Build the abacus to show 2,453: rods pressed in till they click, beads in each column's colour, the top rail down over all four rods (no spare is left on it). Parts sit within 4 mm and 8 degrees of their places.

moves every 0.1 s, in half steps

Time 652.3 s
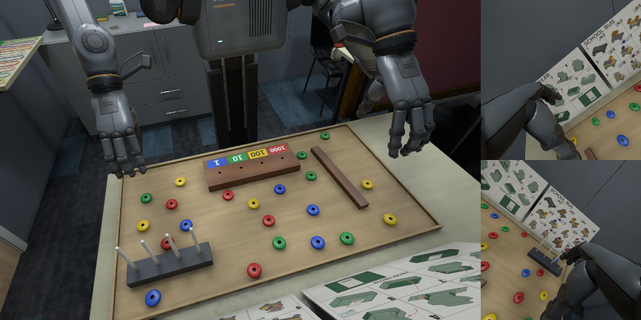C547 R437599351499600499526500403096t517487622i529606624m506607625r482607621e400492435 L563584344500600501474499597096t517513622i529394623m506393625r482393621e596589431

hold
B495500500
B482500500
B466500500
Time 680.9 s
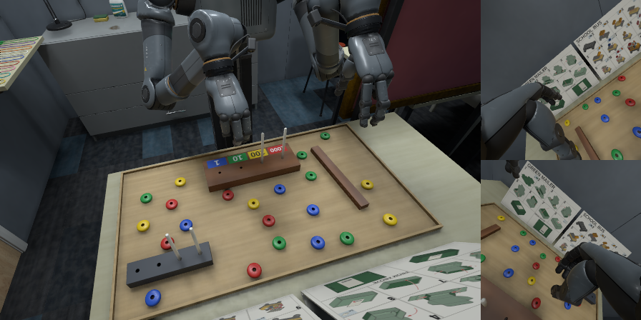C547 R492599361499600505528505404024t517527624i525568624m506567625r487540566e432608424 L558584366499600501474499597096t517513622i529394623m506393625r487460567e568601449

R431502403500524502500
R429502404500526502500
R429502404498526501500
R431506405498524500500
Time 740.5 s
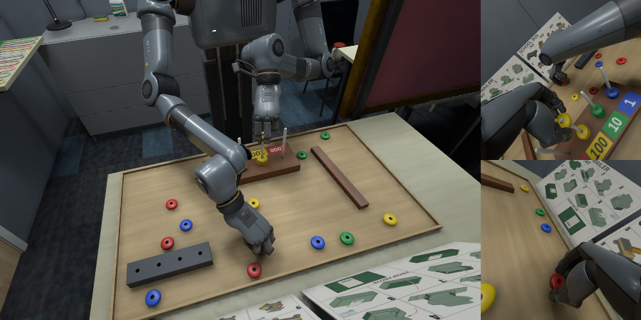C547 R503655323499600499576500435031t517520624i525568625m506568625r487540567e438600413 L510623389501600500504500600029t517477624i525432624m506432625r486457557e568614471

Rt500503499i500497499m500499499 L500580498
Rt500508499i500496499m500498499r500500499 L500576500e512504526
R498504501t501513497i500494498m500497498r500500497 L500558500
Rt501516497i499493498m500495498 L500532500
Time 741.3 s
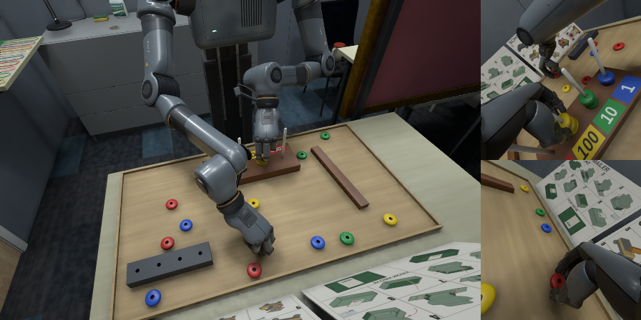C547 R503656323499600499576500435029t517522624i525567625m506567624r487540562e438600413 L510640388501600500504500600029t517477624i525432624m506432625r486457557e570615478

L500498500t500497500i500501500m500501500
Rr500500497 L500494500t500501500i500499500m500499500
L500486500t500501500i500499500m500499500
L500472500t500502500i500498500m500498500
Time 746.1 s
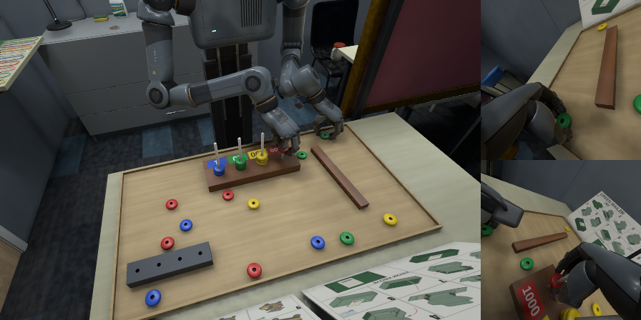C547 R528640392499600499572500430029t517521624i525567625m506566624r486543556e430616439 L571656425500600501408499539029t517478624i525432624m506433624r487460562e552617524

R500496498t500499500i500501500m500501500
R500488498t500499500i500501500m500501500 Lr500500497
R500476500t500498500i500502500m500502500 L500500500
R499454498t500498500i500503500m500503500 L500482500500502500500
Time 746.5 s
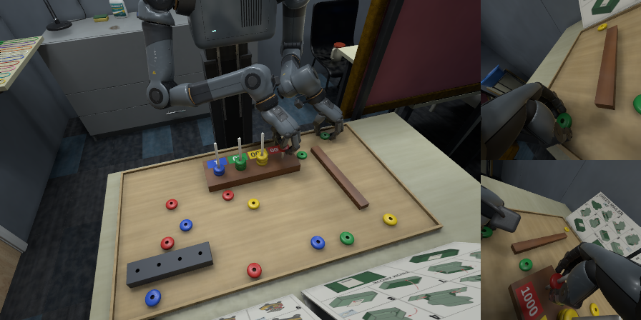C547 R528638392499600499572500430032t517519624i525568625m506568625r486543556e431616438 L571656425500600501408499539029t517478624i525432624m506433625r487460559e552617524

R493430494500502500500t500495500i501507500m500507500r500499502 L496458499m500507498r500499499
R481412487500506502500t500494500i501510500m500509500r500499505 L487428493498506500500
R466408477500508502500t500497500i501508500m500508500r500499505e511484466 L474404487500514500500
R453422464500512500500r500499505e497484470 L460400480500522500500r500499499
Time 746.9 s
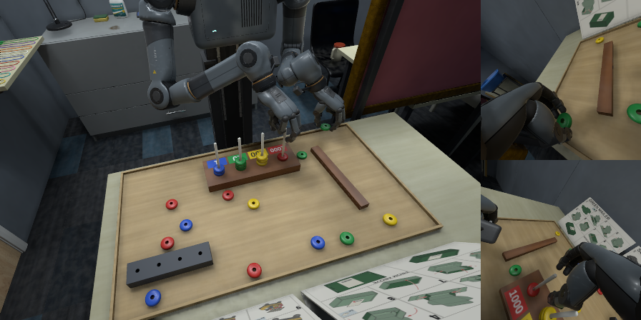C547 R524619389499600499569500428046t517514624i526578625m506577625r487542560e433614433 L568641423500600500410500544029t517477624i525432625m506433625r487459558e552618521

R440446452500518500500i500501500r500499505 L449410473500528500500
R428472443500522500500r500499505 L440426467502532500500
R420492439502524500500r500499504 L432438465502536500500e510512434
R414502438501524502500 L429448462500540498500
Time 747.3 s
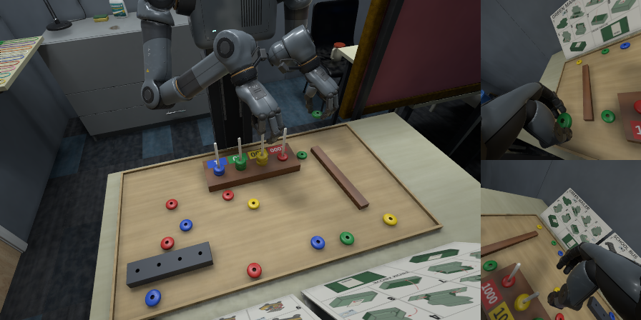C547 R509612378499600500557500418048t517515624i526579625m506579625r487541566e428612431 L555624417500600501423500564029t517477624i525432625m506433625r487458557e553621508

R417506436500524502500 L427458461500540500500
R419510437500524500500 L427466461502540500500
R419514437500524500500 L425472461500542500500
R416518438500524502500 L425478461500542500500
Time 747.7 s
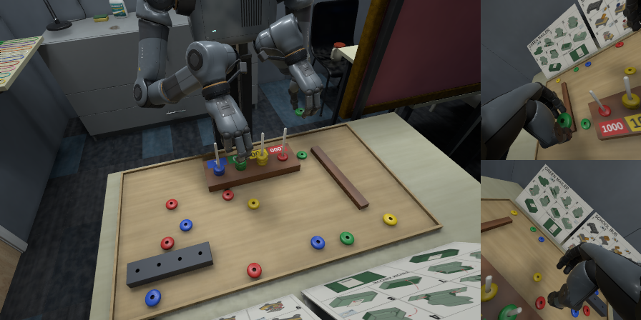C547 R491614364499600501541501409048t517515624i526579625m506579625r487540567e421612433 L539616408501600501447500585029t517477624i525432625m506433625r487458557e553622495

R418522439498524501500 L425482461500542502500
R420530439500522502500 L424486459500542502500
R422536440500522500500 L424488459500542500500e499492444
R426546443498522500500 L424490459500542500500e525484434
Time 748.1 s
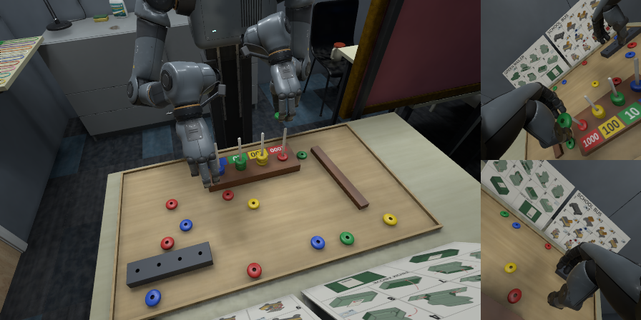C547 R473620350499600501525501403048t517515624i526579625m506579625r487540567e416611435 L522613399502600501477500597029t517477624i525432625m506433625r487458557e551621483

R429558445500522502500 L426492459500542502500e547474425
R438572452500518502500 L425494461501542502500e557466419
R447584458498516500500 L426498459501540502500e548458421
R460592470498512500500 L428500459500540502500e522464435
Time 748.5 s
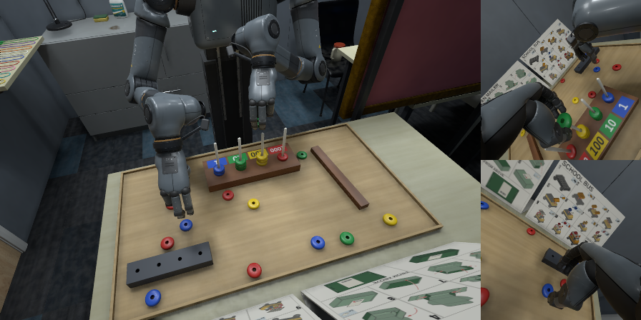C547 R459635339498600501510501401048t517515624i526579625m506579625r487540567e413611438 L505611391502600501509499600029t517477624i525432625m506433625r487458557e561614466

R476590482500508500500 L431500464500538502500e511470445
R489572493 L449504475500528502500e515472456
R498548500 L471508483500516502500e512482476
R502524500 L487506493500508502500
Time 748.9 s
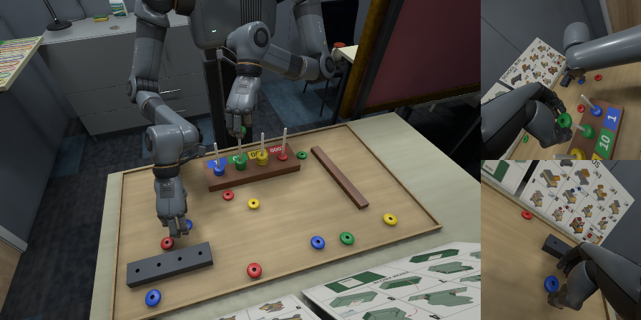C547 R455651336498600501507502400048t517515624i526579625m506579625r487540567e414613440 L494612385503600501530499595029t517477624i525432625m506433625r487458557e563608456

hold
L500500500500500502500t500488497m500507497r500499499
hold
R500502500t500503500i500497500m500497500
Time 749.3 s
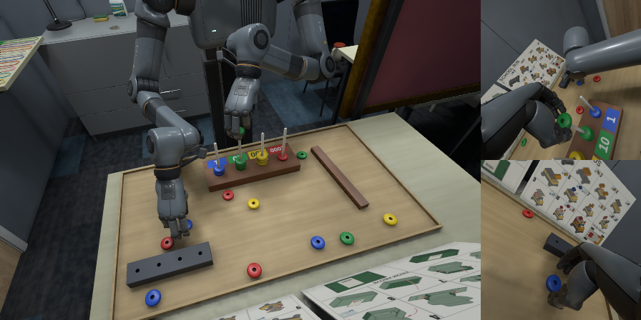C547 R455652336498600501507501400048t517515624i526579625m506579625r487540567e414613440 L493613384502600500531499595029t517477624i525432625m506433625r486457556e563608456

R501508502498500500500t500506500i499494500m500495500 L502508499
R501516504m500495500 L503516497
R501518502498500500500t500505500i499494500m500495500 L502522499
R500514500t500505500i499494500m500495500 L500528500
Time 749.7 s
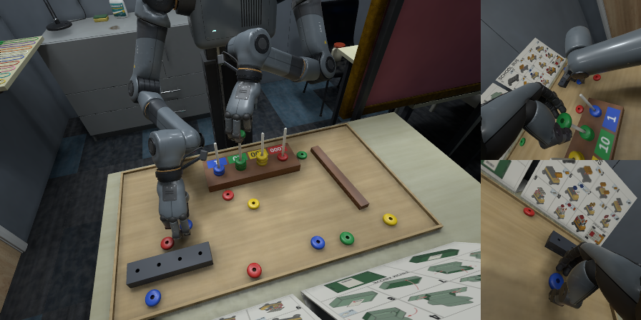C547 R455654337499600500507500400038t517520624i526573625m506574625r487540567e414613442 L494615384502600500531499595029t517477623i525432625m506433625r486457556e564608457

R500508500t500505500i499494500m500495500 L500538500
Rt500505500i499493500m500495500 L500548500
Rt500501499i500499499m500495500 L500564500
Rt500504499i500496499m500499500 L500580500
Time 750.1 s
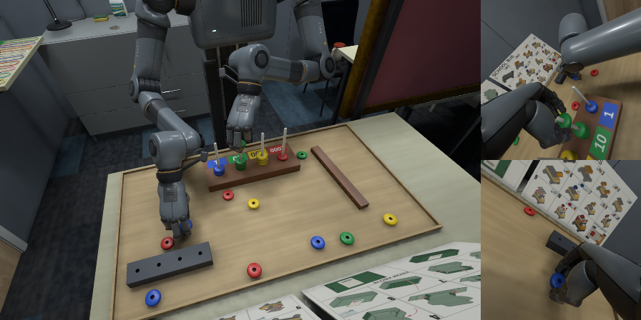C547 R456655337499600500507500400030t517522624i525568626m506569625r487540567e414614442 L493627384502600501531499595029t517477623i525432625m506433625r486457556e565611462

Rt501509498i500495499m500498499r500500499 L502574500
Rt501514497i499493498m500497498r500500497 L502556500
Rt501515497i499492498m500495498 L500530500
Rr500500497
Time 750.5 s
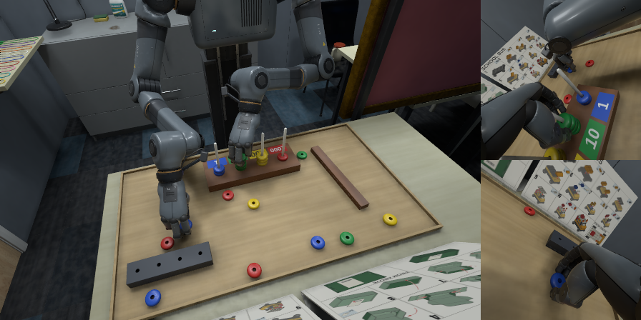C547 R456655337499600500507500400029t516523624i525568625m506568624r487540564e414614442 L494639384502600500531499595029t517477623i525432625m506433625r486457556e566613466

Rr500500497
Rr500500497
hold
Rr500500497
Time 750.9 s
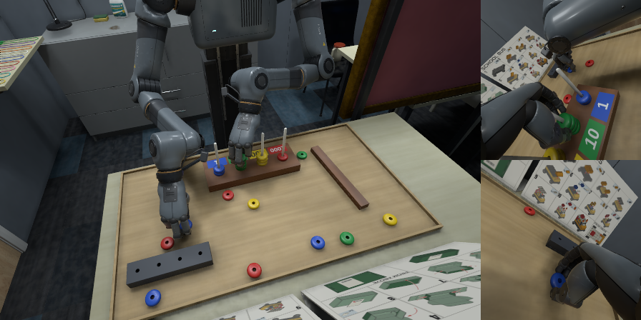C547 R456655337499600500507500400029t516523624i525568625m506568624r487540561e414614442 L494639384502600500531499595029t517477623i525432625m506433625r486457556e566613466

hold
Le485510511
Rt502513497r500501498
hold
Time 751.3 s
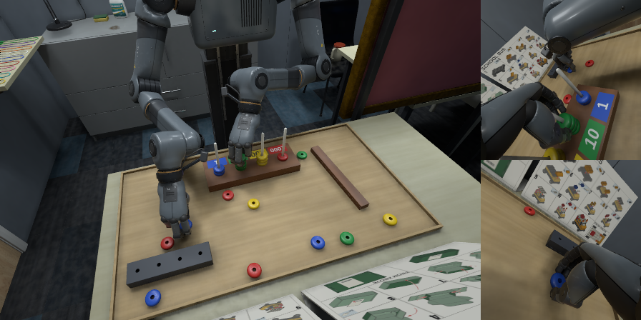C547 R456655337499600500507500400028t516523624i525568625m506568624r487541558e414614442 L494639384502600500531499595029t517478623i525432625m506433625r486457556e564614467

hold
R500488500r500501499 Lt500491498i500504499m500505498
R500474502 L500496500t500497500i500501500m500502500
R501460502 L500484500t500501500i500499500m500499500
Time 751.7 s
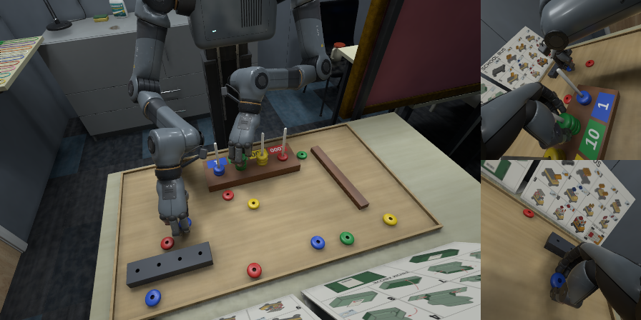C547 R455652337499600500507500400028t517523623i525568625m506568624r487542557e414613442 L494638384502600500531499595030t516479624i525432625m506432625r486457556e564614467

R503450505 L500468500t500501500i500498500m500499500
R506434508 L505436503500498500500t500501500i500498500m500498500
R509424515 L513406505500494500500t500502500i500497500m500497500
R511420521e490492489 L529396509500488500500t500505500i501494500m500492500r500501502
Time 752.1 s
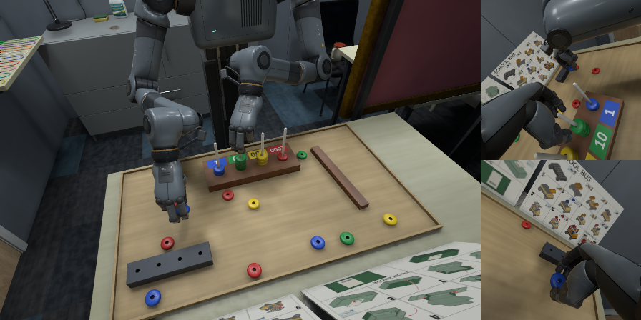C547 R457637340499600499507499400028t517523623i525568625m506568624r487542557e413613441 L496622384501600500528500596035t516480624i526429625m506430625r486457556e563612464

R515420531 L545404517500480500500t500506500i501492500m500491500r500502506
R521426540500498500500 L566430525500470500500t500504500r500503507
R525432547 L584458529500464500500r500502507
R531442557502498500500 L591484531502462500500r500500505
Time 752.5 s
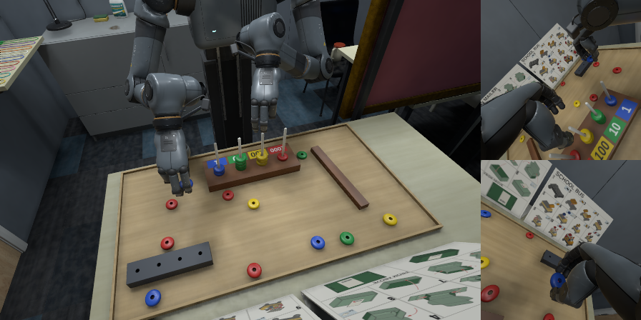C547 R462622349499600499508499400028t517523623i525568625m506568624r487542557e412612440 L511609390500600500506500600047t516485624i526422625m506422625r487460564e565612465

R534452564502498500500 L593502531502460500500
R535464568502498500500 L591520531500460498500r500500502
R538472571502498500500 L589534530500462498500
R538480573502496500500 L584552529502464500500
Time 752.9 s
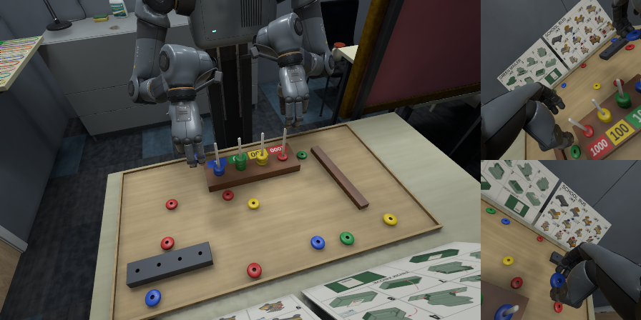C547 R470614364499600499509499400028t517523623i525568625m506568624r487542557e414614442 L531614396500600501477499597047t516485624i526422625m506421625r487460566e571615478

R538486571 L576570525502466500500
R534492564 L563592522500472498500
R528496552 L551608517500478498500
R520500536500498498500 L534616511500484500500e512494569
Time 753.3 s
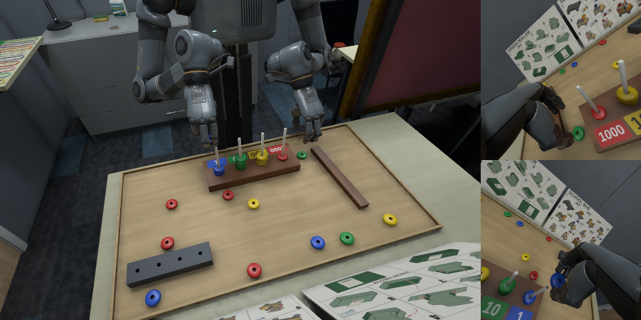C547 R476612377499600500511500401028t517523623i525568625m506568624r487542557e416616446 L544635400499600502458498591047t516485624i526422625m506421625r487460566e574617496

R511500521 L521612507498490500500e508494551
R504500509 L511590505e503498532
R501502504 L504558501e500500516
L500528500500500500500
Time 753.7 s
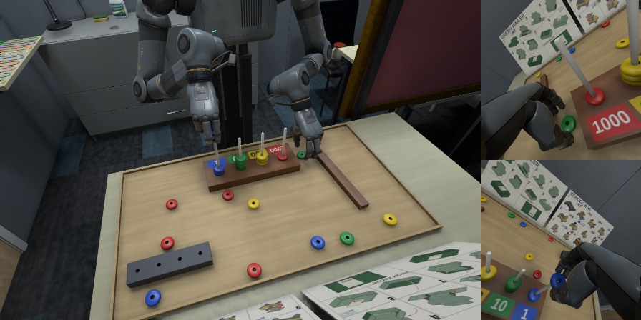C547 R477612379499600499511500401028t517523623i525568625m506568624r487542557e416616448 L546651401500600501455499589047t516485624i526422625m506421625r487460566e575616504

hold
hold
hold
hold
R500510498 L500508500t500497500i500503500m500503500
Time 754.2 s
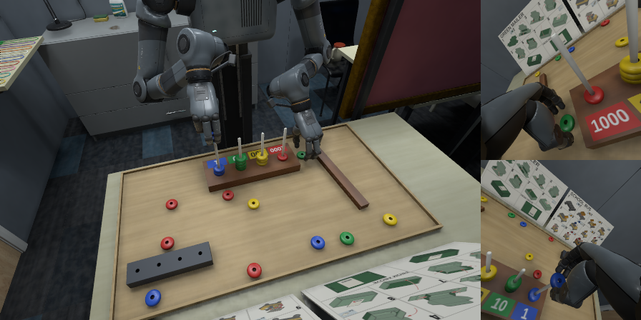C547 R477613379500600500511500401028t517523623i525568625m506568624r487542557e416616448 L546653401500600501455499589047t516485624i526422625m506421625r487460566e575616504

R502520499 L500516500t500495500i500505500m500506500
R500524498 L500518500
R500526500 L500514500t500495500i500505500m500506500
R500536500 L500508500t500496500i500505500m500506500
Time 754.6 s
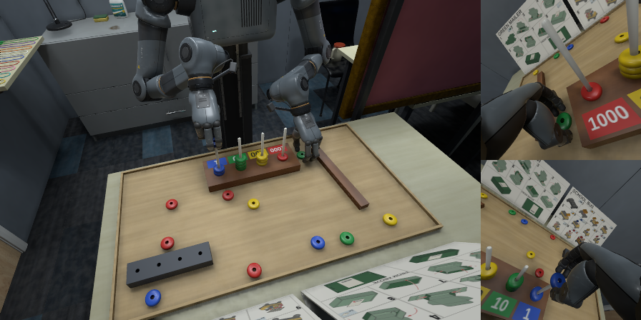C547 R478619379499600500511500401028t517523623i525568625m506568624r487542557e414616451 L546656401500600501455499589036t516480624i526427625m506428625r487460566e574616504

R500548500e480498522 Lt500496500i500505500m500506500
R500568500 Lt500495500i500505500m500506500
R500580500 Lt500495500i500505500m500506500
R500574500 Lt501499500i500501500m500501500
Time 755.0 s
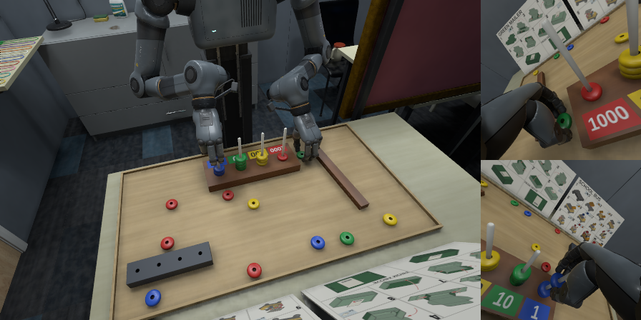C547 R478634379499600500511500401028t517523623i525568625m506568624r487542557e410616457 L546656401500600501455499589030t516479624i525432625m506432626r487460566e574616504

R500558500 Lt501494499i500502500m500503499
R500532500 Lt501489498i500504499m500505498r500500497
Lt501486497i500505498m500506497
Li500506498r500500497
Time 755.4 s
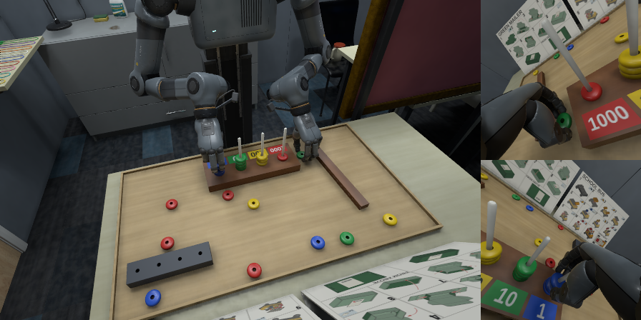C547 R477640379499600500511500401028t517523623i525568625m506568624r487542557e409616460 L545656401500600501455499589029t517477624i525432624m506433625r487460564e574616504

Lt501486497i499507498m500508497r500500497
Lm500508498r500500497
hold
Lr500500497
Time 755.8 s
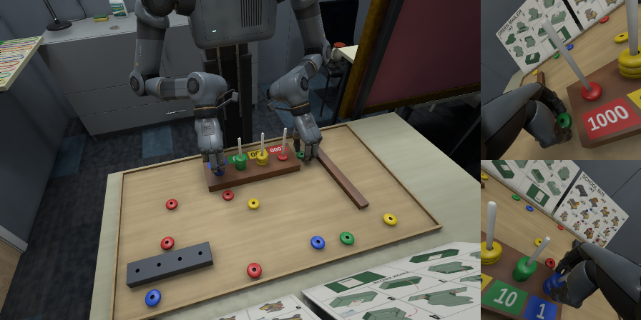C547 R477639379499600500511500401028t517523623i525568625m506568624r487542557e409616460 L545656401499600501455499589028t517477624i525432624m506433625r487460561e574616504

R502500499
hold
Lr500499498
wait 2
R500498500t501507499i500496499m500497499 L500488500r500499499
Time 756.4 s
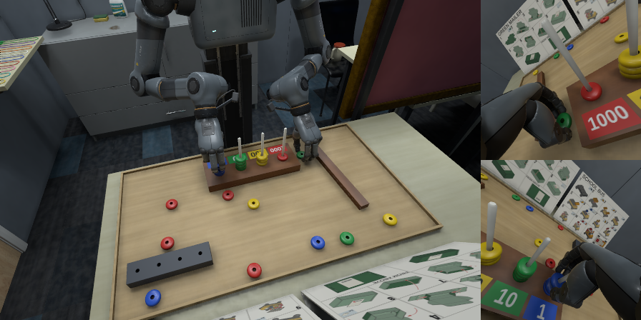C547 R478640379499600500511500401028t517523623i525568625m506568624r487542557e409616460 L545656401499600501455499589028t517477624i525432624m506433625r487459557e574616504

R500494500t500501500i500499500m500499500 L500468500
R500486500t500499500i500501500m500501500 L498436500
R498474500t500499500i500502500m500502500 L496410499498502500500
R497446497t500498500i500503500m500503500 L490394498500504498500e505498462
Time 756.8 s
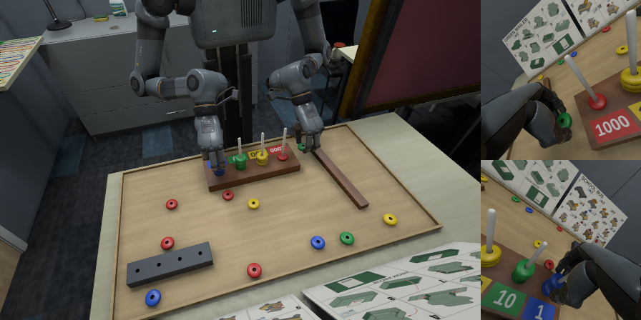C547 R478636379499600500511500401032t516521624i526569625m506569625r487542557e410616459 L545643401499600500455500590028t517477624i525432624m506433625r487458557e574616502

R493418494502502500500t500498500i500503500m500503500 L483390494500508498500e501500445
R482408487501506502500t500492500i501509500m500508500r500499504 L470396488500512500500e494502433
R470418480500510502500t500494500r500498506 L458406486502518500500e488500425
R456446469500516500500r500498506 L445424482502524500500e486496424
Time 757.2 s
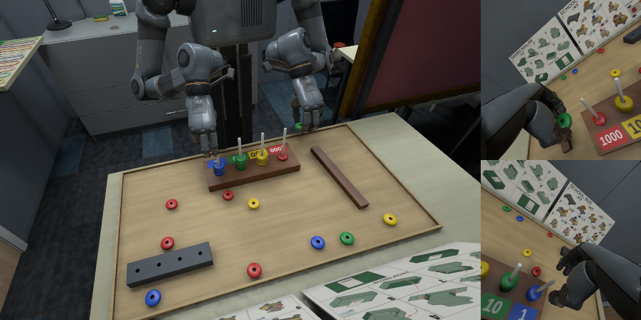C547 R474618376499600500507500400045t516516624i526577625m506576625r487541560e413616451 L539621399500600501464499593028t517477624i525432624m506433625r487458557e573616488

R442478461502522500500t500499500i500502500r500499506 L433446479500528500500
R430504452502526500500m500501500 L424472475500532500500
R421520445500528500500 L420490472500534500500
R421538445500528502500 L420498472500534500500
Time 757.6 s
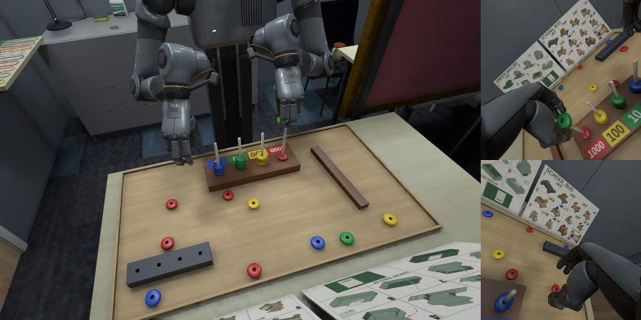C547 R459617366499600501488501401048t516514624i526579625m506578625r487540566e412615449 L523613394501600501487499599028t517477624i525432624m506433625r487458557e569615475

R426556449500526502500r500500501e481496512 L420500474500534500500
R437578456500524502500e483498520 L420500474500534500500
R449596465500520502500e489502526 L422500475500534500500
R466606477498512500500 L426500475500534502500
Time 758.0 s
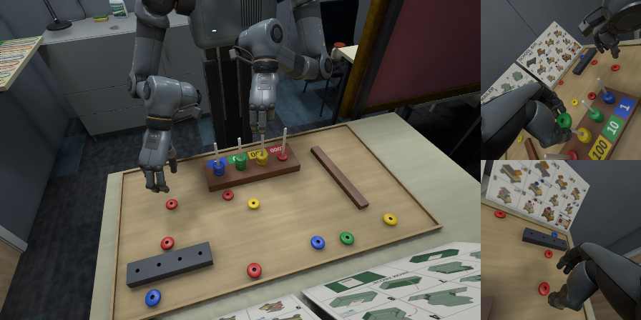C547 R445633356499600502471501404048t516515624i526579625m506579625r487540567e409615452 L505613388502600501513499599028t517477624i525432624m506433625r487458557e564612465

R481606487498506500500 L432500477500530502500
R491582496 L449500483500522502500e491486469
R498554500i500499500 L469500490500514502500e506486477
R502526500 L489500495
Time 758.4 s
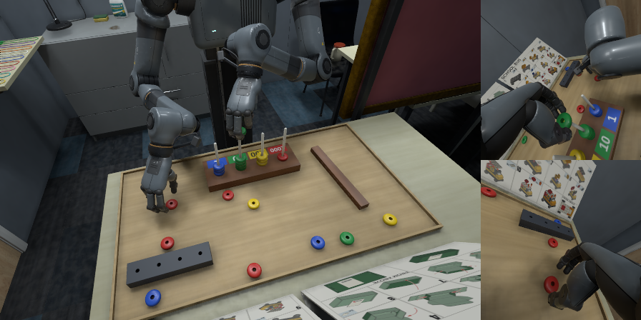C547 R442651354499600501468501405048t516515624i526579625m506579625r487540567e410616457 L494613384502600501530499595028t517477624i525432624m506433625r487458557e562609457

R504508501500502500500 L498500500
hold
hold
R501508502498500501500t500503500i500497500m500497500 L500508498
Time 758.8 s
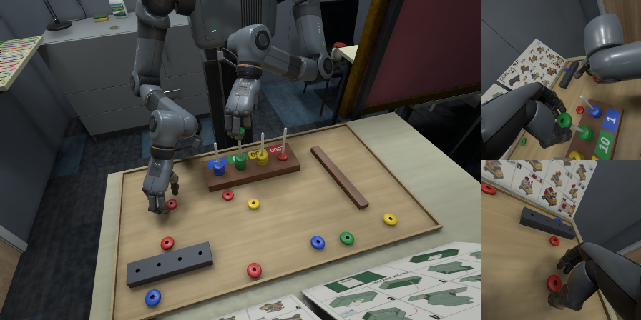C547 R442652354499600501467501406047t516515624i526578625m506579625r487540567e410616457 L493613384501600500531499595028t517477624i525432624m506433625r487458557e562609457

R501516504496500501500t500505500i499494500m500495500 L500516498
R501518502t500505500m500495500 L502522499
R500514500t500505500i499494500m500495500 L502526500
R500508500t500505500i499494500m500495500 L500536500
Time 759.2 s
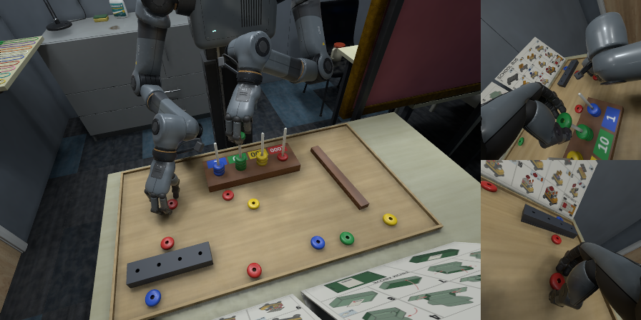C547 R442655354498600499467499406037t516519624i526572625m506573625r487540567e410616458 L494617384501600500531499595028t517477624i525432624m506433625r487458557e563610459

Rt500505500i499493500m500495500 L500548500
Ri499493500m500495500 L500560500
Rt501501499i500498499m500495500 L502566499
Rm500495500 L500558498t500487497r500499500
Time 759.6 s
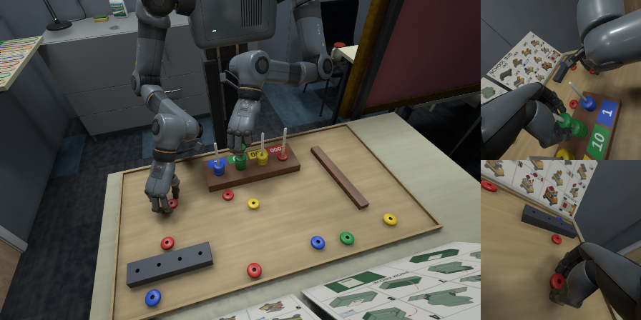C547 R442655354499600499467499406031t516520624i525568626m506568625r487540567e410616458 L494628384501600501531499595028t517477624i525432624m506433625r487458557e564612464

Rt501506499i500495499m500499500 L500544500
Rt501511499i499493499m500499499r500500498 L500524500
Rt501516498i499491499m500497498r500500497
Ri499491498m500495498 L500500500
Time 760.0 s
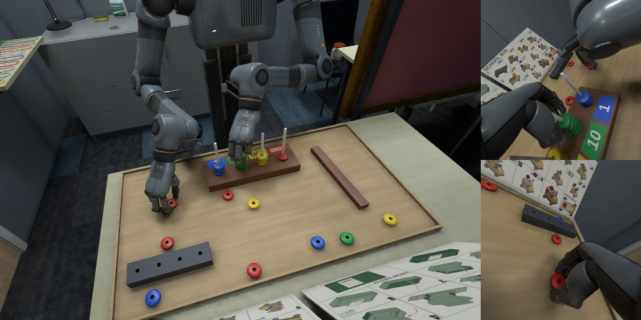C547 R442655354499600499467499406030t516521624i525567625m506568625r487540565e410616458 L494636384501600500531499595028t516477624i525432624m506433625r486457557e565613466

Ri499490498r500500497
Rr500500497
hold
R500500502t502514497r500500497 Lt501490498i500504499m500506498
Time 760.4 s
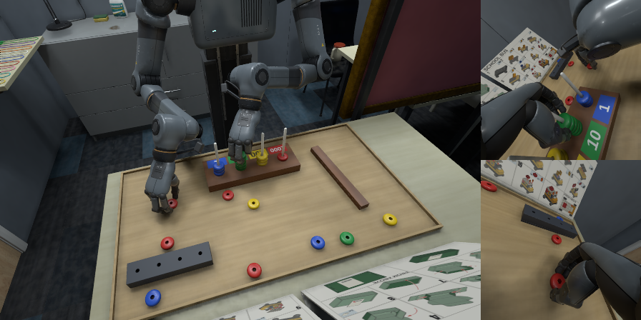C547 R442655354499600499467499406029t516522624i525567626m506567625r487540562e410616458 L494636384501600500531499595028t516477624i525432624m506433625r486457557e565613466

R500488502 Lt500497500i500502500m500502500
R502468500500498500500 L500496500t500501500i500499500m500499500
R506444501r500501498 L500486500t500501500
R511426505500496500500e492494484 L502474500t500501500i500498500m500498500
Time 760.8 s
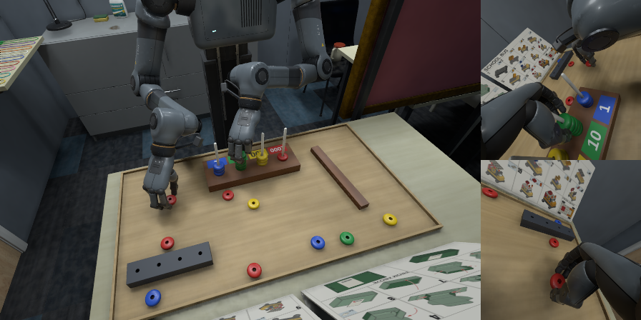C547 R443649355499600499468499405029t516522624i525567626m506567625r487540559e410616458 L494635384501600500531499595031t516480624i526431624m506432625r486457557e564613466

R522414510500492500500e493492480 L509446496500498500500t500502500i500497500m500497500
R532410514500488500500r500501498e498494475 L521420491500496500500t500505500i501494500m500493500r500501501
R543416519500484500500 L539416483500492500500t501506499i501492500m500490499r500501505
R552424523502480500500 L561426472500486500500
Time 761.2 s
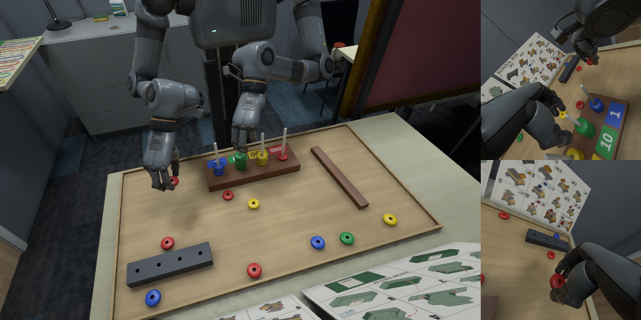C547 R449630358499600499476498403029t516522624i525567626m506567625r487542557e409615453 L498620382501600500527500596041t516483624i526426624m506425625r487458558e565611461

R561436527502476500500 L583448463500482500500t501502500m500496500r500501505
R567446529500474500500 L597472456500478500500m500499500r500501505
R568456531500474500500 L602490453500476500500i500499500r500501505
R572464532500472500500 L602498453500476500500e533486500
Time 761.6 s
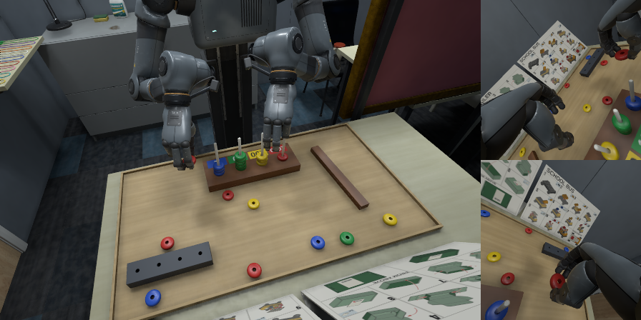C547 R463618364499600499495498400029t516522624i525567626m506567625r487542557e412615447 L518613372500600501512499599047t516486624i526422624m506421625r487459565e570608459

R572472532500472500500 L604504454500478498500
R574478533502472500500 L604506454500478498500
R574482535502472500500 L602508453498476500500
R574486535500472498500 L602510453498476500500
